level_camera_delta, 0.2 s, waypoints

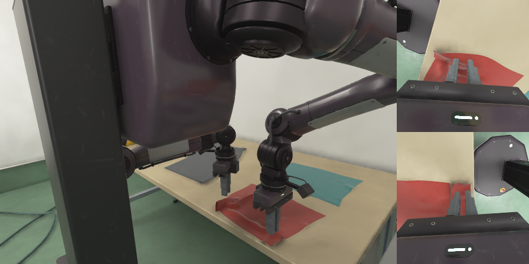R 177 411 553, 0 100 0, -76 0 -65, 10. L 76 408 762, 0 100 0, 47 1 88, 16. Base. Camera 455, -1 24 97, 100 5 0

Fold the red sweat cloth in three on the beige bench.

R500511500500500500501 L500513500500500500497 B500500500
